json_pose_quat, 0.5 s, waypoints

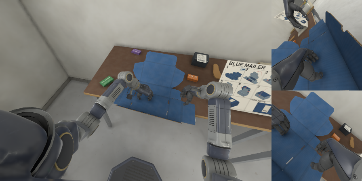R 540 -146 882, -12 12 -98, 97 23 -9, 44, tips 15 18 125, 21 77 126, 4 78 126, -13 78 122, -27 80 109. L 535 94 798, 10 2 -100, -25 97 -1, 47, tips 14 -17 125, 22 -80 125, 4 -77 125, -12 -78 122, -28 -80 109. Base. Camera 101 20 1438, 59 18 -78, 30 -96 0
{"right": {"position": [0.540, -0.146, 0.882], "rotation": [0.086, -0.620, -0.780, -0.010], "gripper": 0.044, "thumb": [0.015, 0.018, 0.125], "index": [0.021, 0.077, 0.126], "middle": [0.004, 0.078, 0.126], "ring": [-0.013, 0.078, 0.122], "little": [-0.027, 0.080, 0.109]}, "left": {"position": [0.535, 0.094, 0.798], "rotation": [0.049, -0.126, 0.991, 0.002], "gripper": 0.047, "thumb": [0.014, -0.017, 0.125], "index": [0.022, -0.080, 0.125], "middle": [0.004, -0.077, 0.125], "ring": [-0.012, -0.078, 0.122], "little": [-0.028, -0.080, 0.109]}, "base": [0.000, 0.000, 0.000]}

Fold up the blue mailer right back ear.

{"right": {"position": [0.612, -0.206, 0.855], "rotation": [0.111, -0.603, -0.790, 0.002], "gripper": 0.046, "thumb": [0.015, 0.017, 0.125], "ring": [-0.013, 0.078, 0.121], "little": [-0.027, 0.080, 0.110]}, "left": {"position": [0.533, 0.097, 0.783], "rotation": [0.045, -0.124, 0.991, -0.006], "gripper": 0.052, "thumb": [0.015, -0.012, 0.125], "index": [0.020, -0.078, 0.125], "middle": [0.004, -0.077, 0.126]}}
